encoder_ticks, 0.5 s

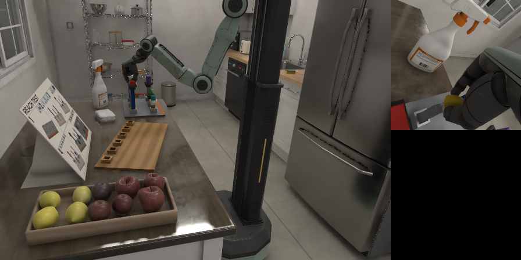R joints 17 13 117 -23 -93 18, 575 -229 1081, -1 -13 -99, 69 -71 9, 10, tips 20 36 149, 21 76 150, 8 54 76, -14 51 67. Torso joints 780. Base. Camera 609 1398 1462, -23 -89 -39, -97 23 4
2246,2200,3378,1790,988,2252,10,20,36,149,21,76,150,8,54,76,-14,51,67,780,0,0,2048

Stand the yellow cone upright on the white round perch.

2171,2246,3294,1637,950,2112,0,21,48,145,23,65,147,8,53,76,-14,51,68,780,0,0,2048
